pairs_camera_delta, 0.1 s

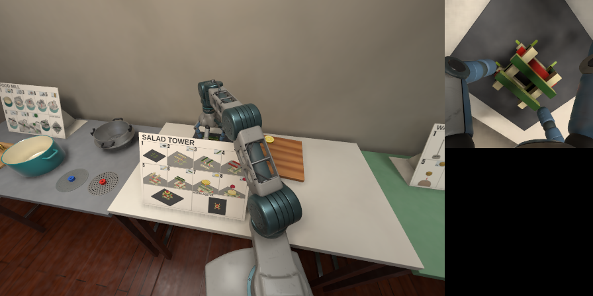R -61 -61 905, 0 71 71, -98 -13 13, 93, tips 0 -56 157, 123 0 139, 0 56 158, -124 0 138. Base. Camera 670, 0 -71 -71

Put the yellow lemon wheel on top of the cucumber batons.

position x=+4 y=-16 z=-16 rotation rx=+0.0 ry=+0.4 rz=+0.3 grip=-24 thumb thumb_x=+0 thumb_y=+12 thumb_z=+0 index index_x=+0 index_y=+0 index_z=-1 middle middle_x=+0 middle_y=-12 middle_z=+0 ring ring_x=+0 ring_y=+0 ring_z=+0 | base forward=+0 left=+0 turn_left=+0.0
